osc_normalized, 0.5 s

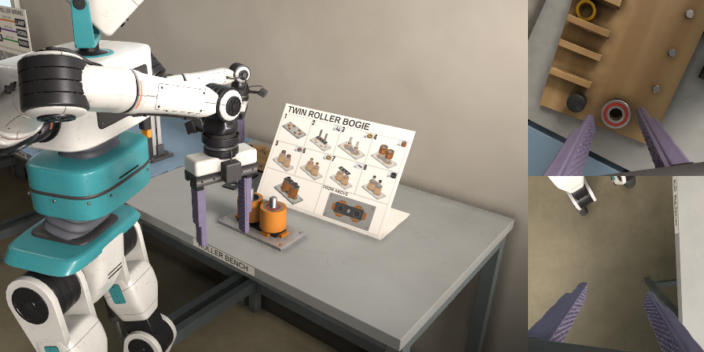R 421 -128 1003, 0 0 -100, 61 79 0, 83. L 130 728 851, 0 0 -100, 26 -96 0, 61. Base. Camera 779 -967 1519, -29 87 -40, 95 32 1

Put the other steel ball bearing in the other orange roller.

[0.000, 0.000, 0.000, 0.000, 0.000, 0.000, -0.30, -0.001, 0.006, -0.119, -0.006, 0.004, 0.009, 0.67, 0.000, 0.000, 0.000]
